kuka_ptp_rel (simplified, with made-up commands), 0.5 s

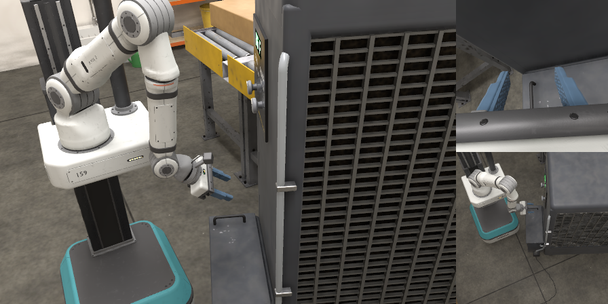R joints -31 49 139 129 55 18, 337 330 745, 4 76 -65, 88 -34 -34, 58. Torso joints 459. Camera 1237 -54 1487, -77 34 -54, 43 90 -5

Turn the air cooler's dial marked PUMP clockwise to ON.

PTP_REL {A1 5.64, A2 -16.94, A3 2.18, A4 -6.50, A5 3.21, A6 8.49}
